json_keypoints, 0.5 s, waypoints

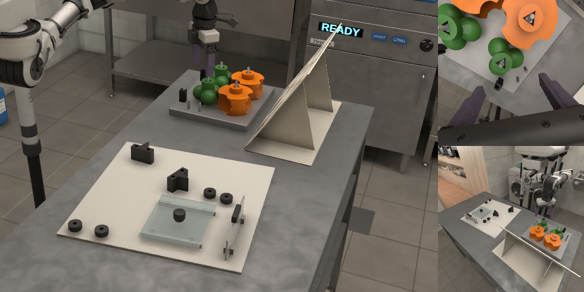R 614 353 1039, 0 0 -100, 72 -69 0, 86. Base. Camera 1216 -1181 1760, -28 81 -52, 93 36 5
{"arm": {"points": [614.1, 352.6, 1158.9, 575.5, 390.0, 1039.1, 652.4, 316.4, 1038.7]}, "base": [0.0, 0.0, 0.000]}

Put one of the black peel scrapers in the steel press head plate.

{"arm": {"points": [599.4, 203.2, 1122.8, 551.7, 224.6, 1003.1, 645.5, 181.0, 1002.6]}, "base": [-0.3, 0.1, 0.000]}
